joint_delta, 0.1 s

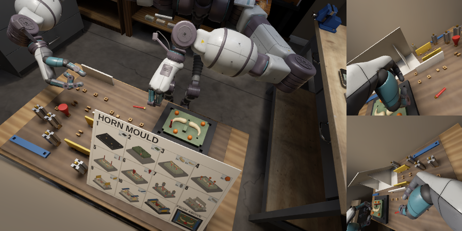R joints 121 86 -85 97 140 -57 48, 693 -418 964, -11 97 -22, 79 -5 -61, 8, tips 21 37 153, 24 77 154, 9 54 92. L joints 126 25 -79 115 55 -90 76, 705 -105 949, 6 -3 -100, -98 20 -6, 10, tips 24 -36 134, 26 -79 135, 9 -54 93. Torso joints 272. Base. Camera 1135 -41 1494, -57 1 -82, -16 98 13

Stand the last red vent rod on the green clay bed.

R490503494491526506506494t501507498i501494498m500500497 L489432472491468434608499t500500499i500500499m500500501 B500500500
